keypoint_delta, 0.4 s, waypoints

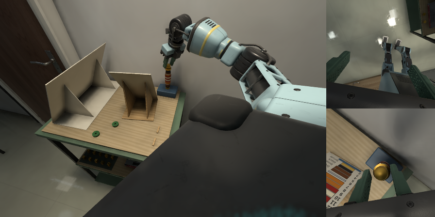R 28 345 672, -20 94 28, 81 0 59, 36. L -312 168 -112, 0 100 0, 70 0 72, 110. Base. Head -46 46. Camera 556, 0 71 70, 100 0 0

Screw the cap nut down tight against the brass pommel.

R512500513502500473452500476 L500500500499500500499500500 B501500500 E501500
